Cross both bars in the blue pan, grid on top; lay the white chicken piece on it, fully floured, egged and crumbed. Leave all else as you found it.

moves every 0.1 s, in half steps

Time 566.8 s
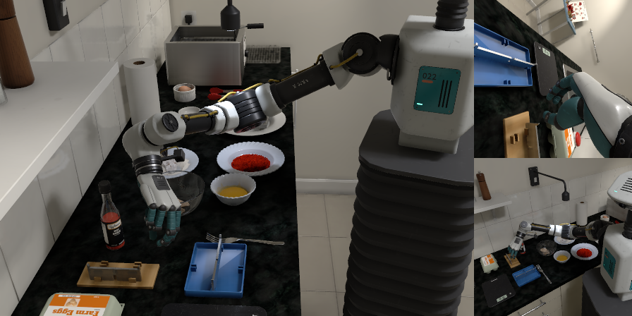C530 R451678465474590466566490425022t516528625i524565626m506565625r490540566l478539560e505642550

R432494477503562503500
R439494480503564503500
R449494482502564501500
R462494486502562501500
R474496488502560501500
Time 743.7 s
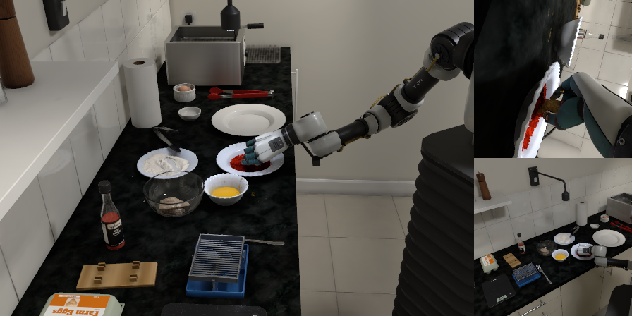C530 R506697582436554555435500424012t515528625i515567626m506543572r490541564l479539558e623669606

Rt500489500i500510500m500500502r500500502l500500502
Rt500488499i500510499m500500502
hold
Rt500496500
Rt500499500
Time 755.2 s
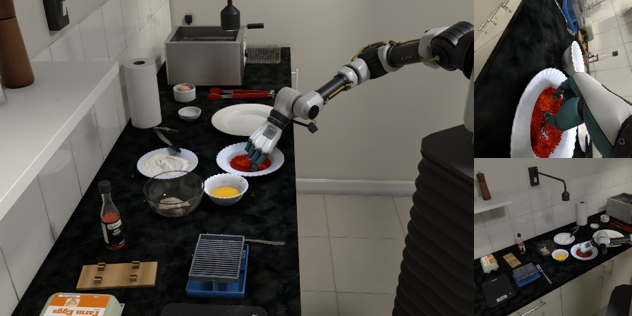C530 R511702580459590516462499408012t515527624i516564625m507544567r490541560l479540554e609636627

Ri500495499
Rr500501499
R501496498502500501500
R501492498504502507500
R499486498506504516500t501505499
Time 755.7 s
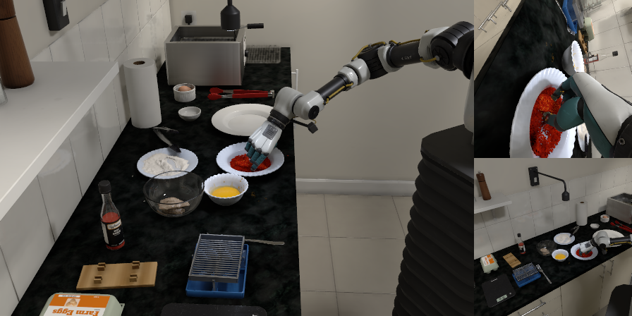C530 R511702580458589517461500408012t515527624i515564625m507544566r490542559l478541554e609636627

R499484498506504521500
R497480495508506521500
R497478495508506521500t500505499
R496476493510508522500
R494470492512510522500
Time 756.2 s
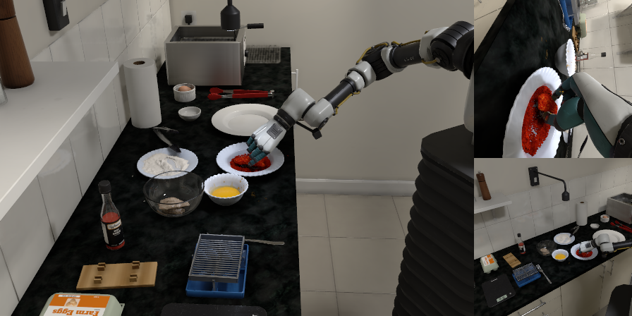C530 R509697580444579526457499410012t515527624i515564625m507544566r490542559l478541554e613639628

R492464491512512522500
R488456490515514526500
R486454490515516526500
R488456490514516523500
R492466493512512516500
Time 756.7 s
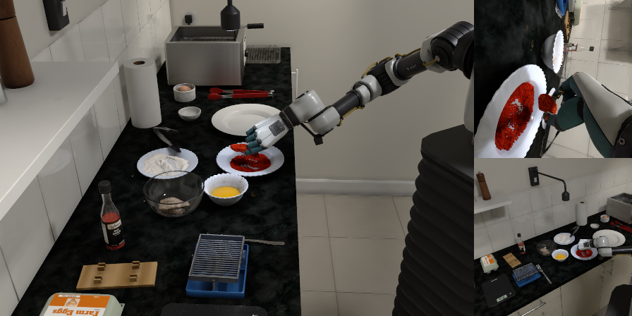C530 R506687579434563541446499416012t515527624i515564625m507544566r490542559l478541554e617650622

R495480494508508509500
hold
hold
R499498496
R500494485499498498500
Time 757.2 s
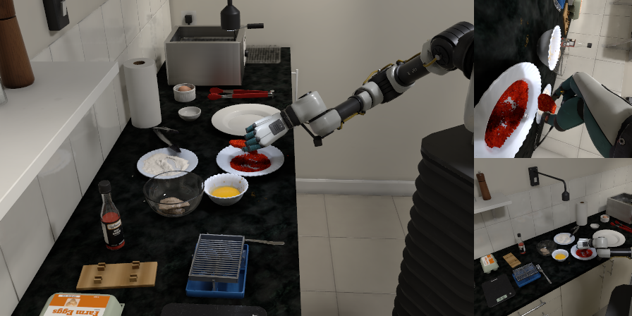C530 R506684579433559546443500418012t515527624i515564625m507544566r490542559l478541554e617655619

R502488471494498492500
R506480447488498484500
R508474425484500476500
R508468404481498471500
R507466395480496469500
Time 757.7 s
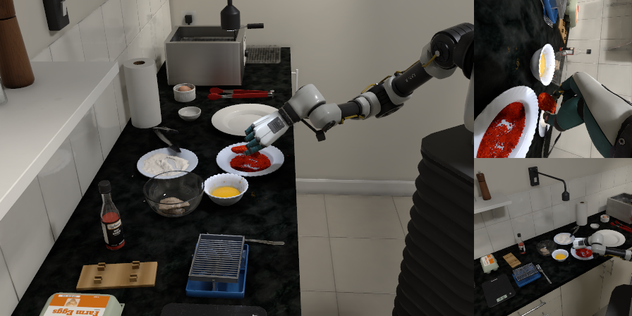C530 R507681565443572538444500417012t515527624i515564625m507544566r490542559l478541554e612664607

R502468390480496469500
R496472390480498469500
R486476389480498469500
R475480390481500471500
R467484390483500474500
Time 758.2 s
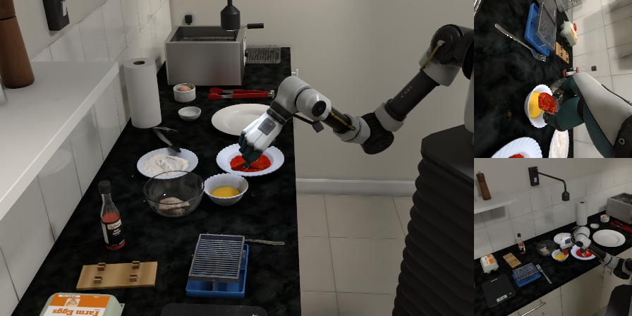C530 R505675538463590523446500416012t515527624i515564625m507544566r490542559l478541554e596674571

R460488390484502476500
R457490393486502477500
R457492393487502479500
R464492393488506484500
R469494390491512487500
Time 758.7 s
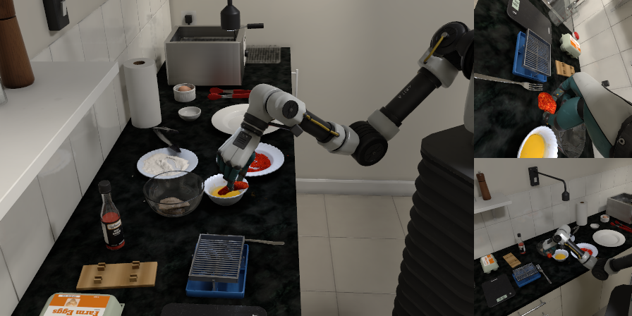C530 R495674510482598512444500417012t515527624i515564625m507544566r490542559l478541554e583664541

R476496392496518493500
R481496390497522497500
R487500390498524499500
R488502394500526500500
R490508401502526501500
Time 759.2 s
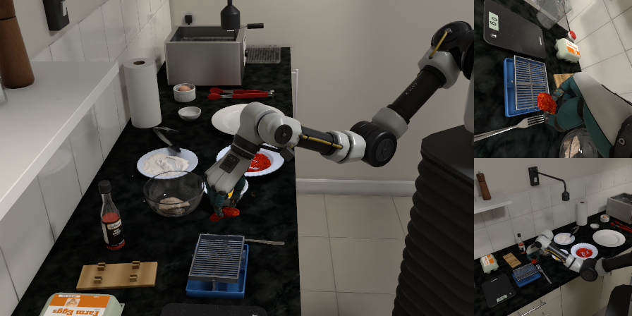C530 R490675483489599512430502428012t515527624i515564625m507544566r490542559l478541554e581651519

R490514415503524503500
R492530437503522505500
R492540456503518505500
R496548472503514505500
R498544480503512505500
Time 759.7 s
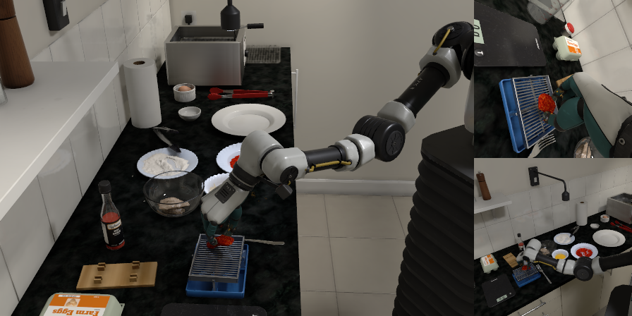C530 R487683468490598517419502441012t515527624i515564625m507544566r490542559l478541554e582643510

R502538486503510503500
R503526489
R504520493501504502500
R506518495
R505510497
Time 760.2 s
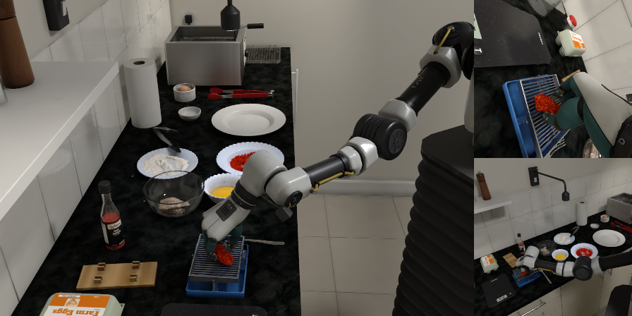C530 R487691466489598519416501446012t515527624i515564625m507544566r490542559l478541554e582641508

hold
hold
hold
hold
hold
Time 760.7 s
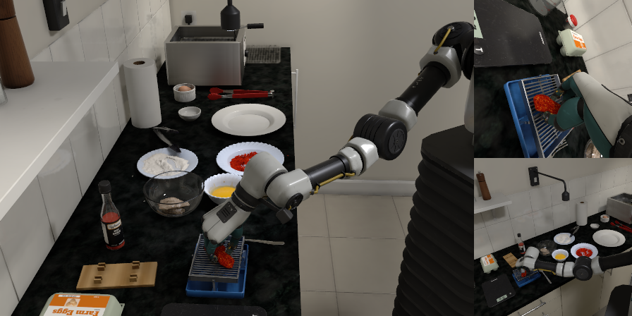C530 R487691466489598519416501446011t515527624i515564625m507544566r490542559l478541554e582641508

R505496504
hold
hold
hold
hold
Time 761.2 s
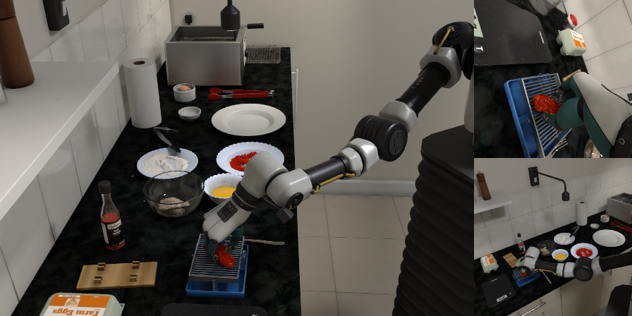C530 R488691466489598519416501446011t515528624i515564625m507544566r490542559l478541554e583642508

Rt500501500i501500500m500500502r500499501l500499501
Rt500493500i500508500r500500502l500500502
Rt500489500i500513500m500498505r500497504l500499505
Rt500489500i499512500m500498505r500497504
Rt500494500m499500505r500498503l501499503
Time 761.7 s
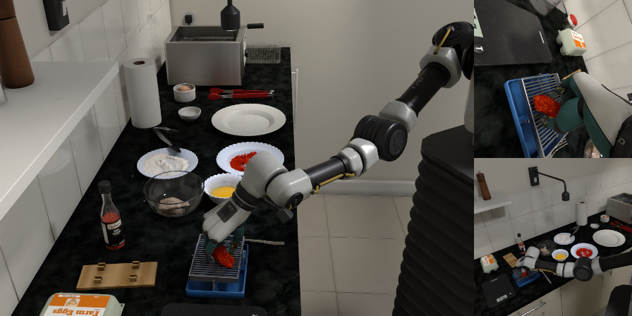C530 R487691466489598519416501446027t515518624i515576625m507542571r490539563l478540558e582642508

Ri500502500r500500502
hold
Rr500501501
hold
hold
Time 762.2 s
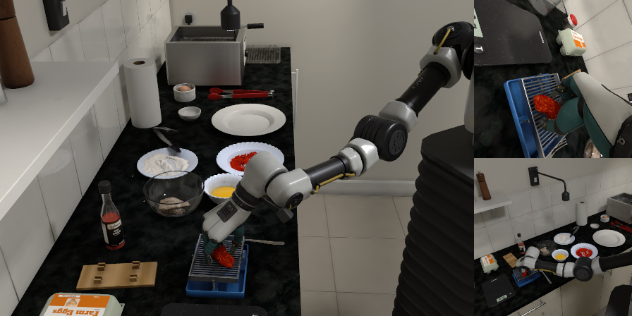C530 R487691466489598519416501446031t515515624i515578625m506544574r491539565l479539559e582642508

Rr499501501
R502494499
R502484499
R504468499
R504450501
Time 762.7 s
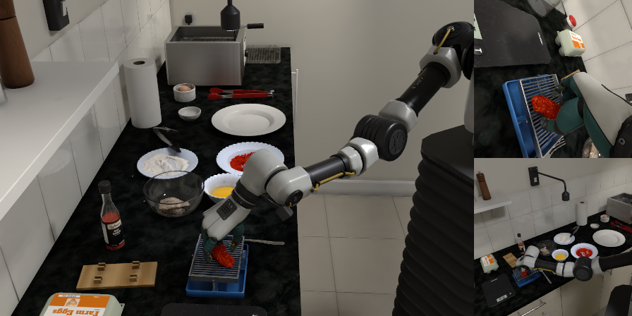C530 R487689466489598519416501446031t515515624i515578625m506544574r490540566l479539559e583642508

R506438502499500498500
R510420507494496494500
R517410513488494492500
R521404521483492488500
R521408521481492486500
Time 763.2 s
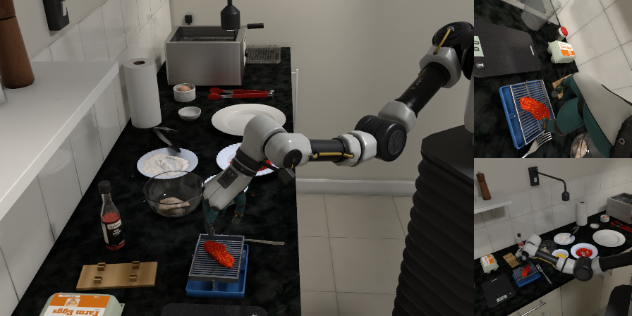C530 R490671468493599512418501443031t515515624i515578625m506544574r490540566l479539559e582642509

R516424515485494489500
R512448510492496493500
R510476503497498495500
hold
hold
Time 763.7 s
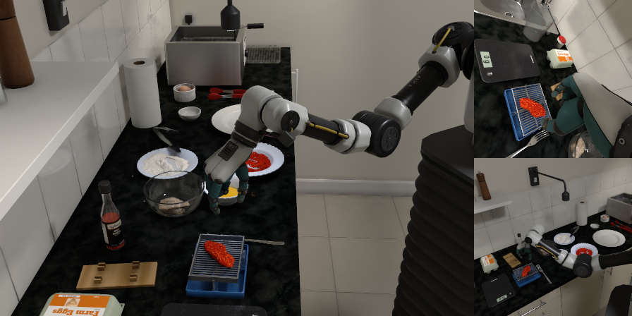C530 R492660471499600504420502440031t515515624i515578625m506544574r490540566l479539559e579641511

hold
R502496501
hold
hold
hold
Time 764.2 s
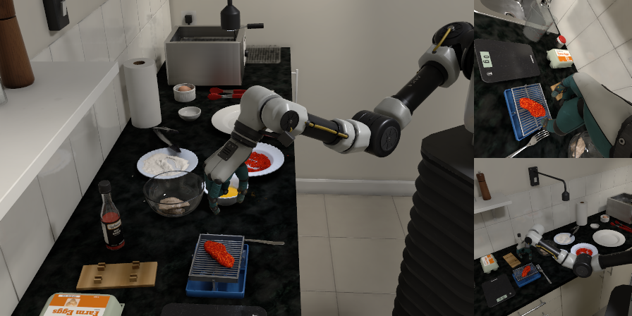C530 R492660471499600504420502440031t515515624i515578625m506544574r490540566l479539559e579640511

hold
hold
hold
hold
hold
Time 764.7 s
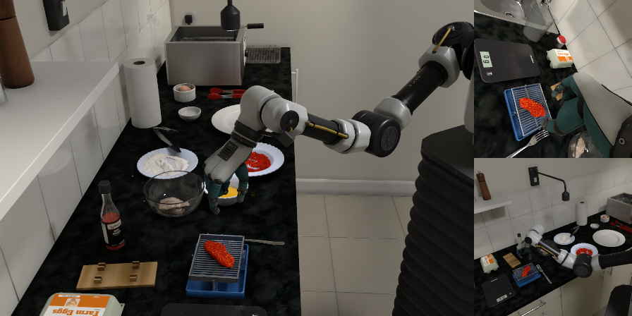C530 R492660471499600504420502440031t515515624i515578625m506544574r490540566l479539559e579640511

hold
hold
hold
hold
hold
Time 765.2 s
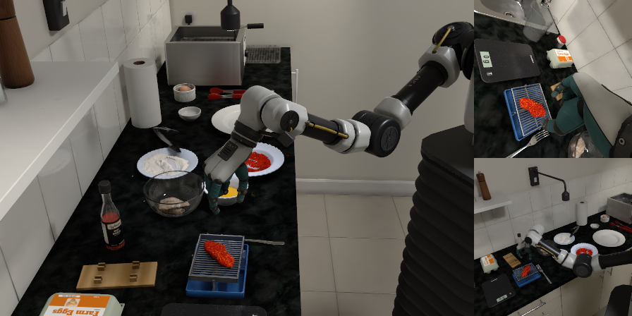C530 R492660471499600504420502440031t515515624i515578625m506544574r490540566l479539559e579640511

done
